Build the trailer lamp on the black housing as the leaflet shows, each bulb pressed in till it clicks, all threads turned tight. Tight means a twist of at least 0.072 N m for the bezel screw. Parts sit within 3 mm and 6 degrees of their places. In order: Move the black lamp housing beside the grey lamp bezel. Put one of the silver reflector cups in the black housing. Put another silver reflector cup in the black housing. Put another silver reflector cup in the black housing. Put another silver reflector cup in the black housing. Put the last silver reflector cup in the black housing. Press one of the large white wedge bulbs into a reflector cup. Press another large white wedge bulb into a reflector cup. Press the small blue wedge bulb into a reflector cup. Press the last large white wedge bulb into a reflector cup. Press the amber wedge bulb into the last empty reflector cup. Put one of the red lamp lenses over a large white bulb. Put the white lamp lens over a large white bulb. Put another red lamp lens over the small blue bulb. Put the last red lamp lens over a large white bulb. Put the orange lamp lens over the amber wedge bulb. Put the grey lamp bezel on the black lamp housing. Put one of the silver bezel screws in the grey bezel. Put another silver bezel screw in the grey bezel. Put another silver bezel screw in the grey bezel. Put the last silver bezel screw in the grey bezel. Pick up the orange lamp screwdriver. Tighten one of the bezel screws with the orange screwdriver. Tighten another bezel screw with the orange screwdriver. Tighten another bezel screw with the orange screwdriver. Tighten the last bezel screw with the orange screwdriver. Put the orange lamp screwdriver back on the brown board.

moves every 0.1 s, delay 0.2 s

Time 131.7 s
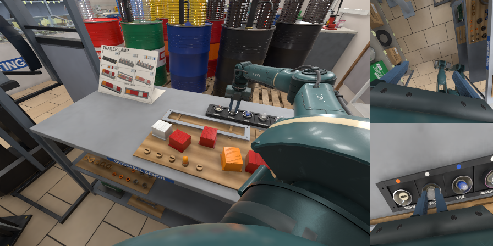C540 R564611408500600500594500465018e582543337 L372535243500600500577500564110e386509175 E460540

R500495500
R500495500
hold
hold
R500497500
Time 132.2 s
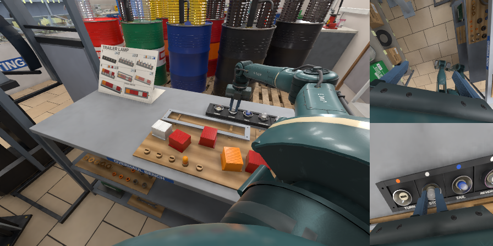C540 R564611408499600500594501465018e582543336 L372534243500600500577500564110e386509175 E460540

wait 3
R500499499
R500500499
R500500500
R500500500499500499514
hold
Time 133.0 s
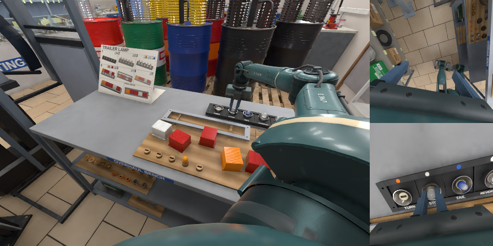C540 R564611408499600500594501465018e582543336 L372535243500600500577500564110e386509175 E460540

hold
hold
hold
hold
R500493500e503504498 Le501504502
R499486498
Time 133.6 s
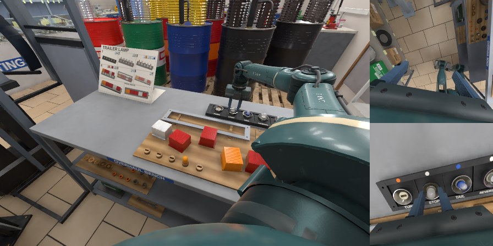C540 R564611408500600499594500465032e581543337 L372535243500600500577500564110e386509175 E460540

R495478492
R488475485
R479483475
R472492466
R468497460
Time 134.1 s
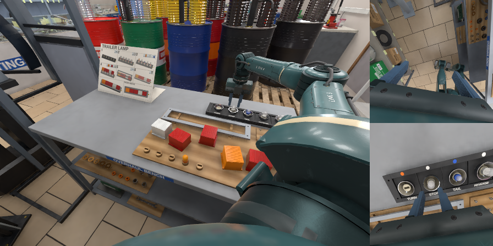C540 R559599402500600499594500465032e587540333 L372533244500600500577500564110e386508176 E460540

R466499458500500501500
R466500457500500501500
R466501458
R465501458
R465501457
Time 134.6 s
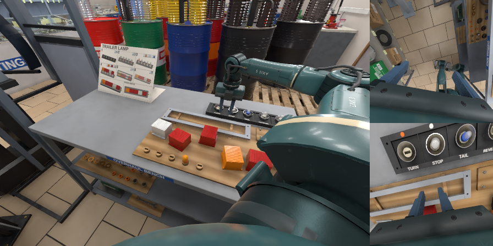C540 R544598382500600500594500465032e595540327 L372533243500600500577500564110e386508176 E460540

R465500457
R465500457
R465500457
R466500457500500500500
R466500457e484497513 Le500500501
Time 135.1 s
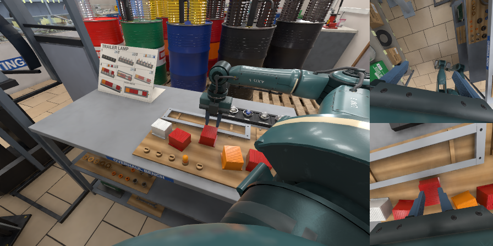C540 R523598357500600500594500465032e593540329 L372533243500600500577500564110e386508176 E460540

R465501458
R466501460
R469504461499500501500
R476509470
R484513480
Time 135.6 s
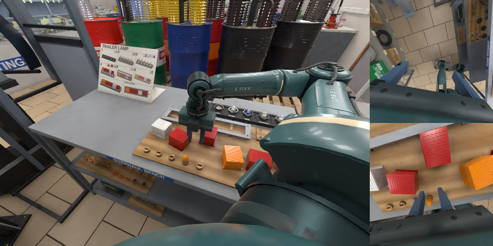C540 R507598337501600501594499465032e581540337 L372533243500600500577500564110e386508176 E460540

R492512490
R498509497
hold
hold
hold
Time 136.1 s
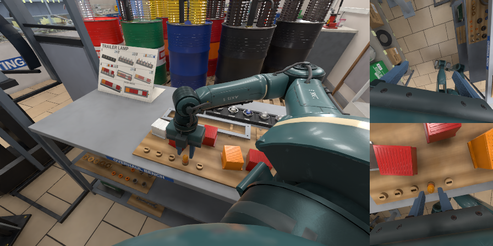C540 R502604329500600500594500465032e576541340 L372533243500600500577500564110e386508176 E460540

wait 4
R500501500
R499502500
R499506500
R499510500
R500513500
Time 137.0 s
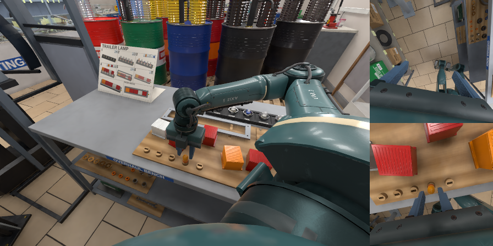C540 R501605329500600500594500465032e575542340 L372533243500600500577500564110e386508176 E460540

R500513500
R500510500
R500506500
hold
hold
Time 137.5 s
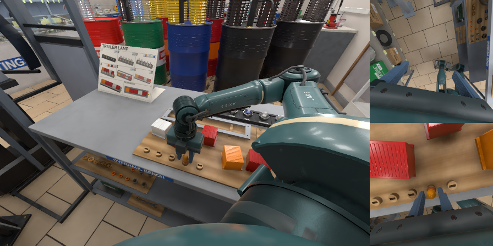C540 R501611329500600500594500465032e575543341 L372533243500600500577500564110e386508176 E460540

R500500500500499500468
hold
hold
hold
hold
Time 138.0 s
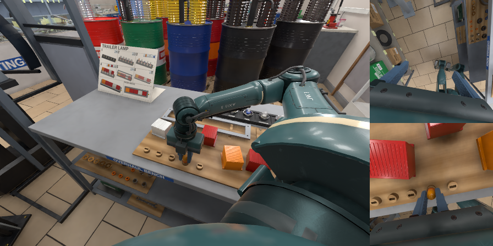C540 R501611329500600500594500466019e575544341 L372533243500600500577500564110e386508176 E460540

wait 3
R500496500
R500491500
R500480500
R501471502
R505468510
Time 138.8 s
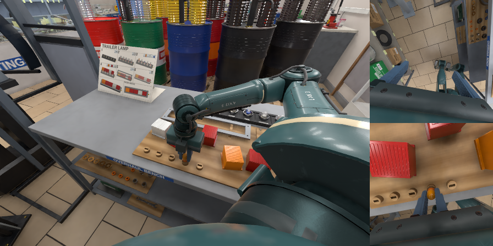C540 R501604329500600500594500466018e575542340 L372533243500600500577500564110e386508176 E460540

R510472519
R517482531
R522492541
R525498546
R525500547
